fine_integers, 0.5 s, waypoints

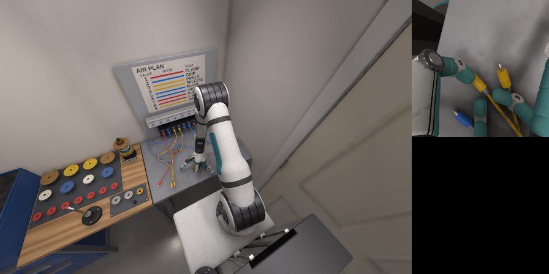R 425 1 11, -31 24 -92, 73 -55 -40, 32, tips 0 -24 132, 112 -37 129, 14 19 131, -14 20 133, -111 -36 131. Base. Camera 11 152 880, 57 -29 -77, -45 -89 0
42476,97,1083,-24748,-12341,2497,3238,0,-2401,13247,11246,-3662,12929,1432,1911,13087,-1430,2010,13306,-11137,-3630,13056,0,0,0

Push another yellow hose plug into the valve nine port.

42476,97,1683,-24727,-12391,2522,3522,0,-2405,13249,11232,-3671,12950,1616,2488,13378,-1419,1972,13292,-11264,-3684,12934,0,9,1
